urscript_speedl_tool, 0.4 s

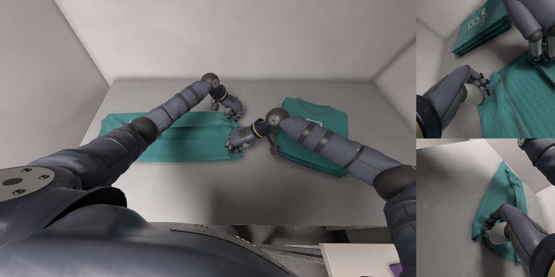R 117 584 312, 0 100 0, -100 0 1, 0, tips 14 45 120, 16 60 125, 4 59 125, -13 54 122, -27 55 110. L 112 584 488, 1 100 0, -100 1 1, 0, tips 19 -46 121, 22 -59 126, 4 -56 125, -13 -51 121, -27 -53 109. Base. Head 17 57. Camera 601, 0 84 54, 100 0 0

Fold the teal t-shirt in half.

speedl(in_tool([0.001, 0.001, -0.042, 0.00, 0.00, 0.00]), a=5) # right
rq_move(255) # right
set_thumb([0.000, 0.000, 0.000]) # right
set_index([0.000, 0.000, 0.000]) # right
set_middle([0.001, -0.003, -0.001]) # right
set_ring([0.000, 0.000, 0.000]) # right
set_little([0.000, 0.000, 0.000]) # right
speedl(in_tool([-0.001, -0.002, -0.042, 0.03, 0.00, 0.00]), a=5) # left
rq_move(255) # left
set_thumb([0.000, 0.000, 0.000]) # left
set_index([0.000, 0.000, 0.000]) # left
set_middle([0.000, 0.000, 0.000]) # left
set_ring([0.000, 0.003, 0.000]) # left
set_little([0.000, 0.000, 0.000]) # left
set_base([0.000, 0.000, 0.000])
set_head([0.00, 0.00])
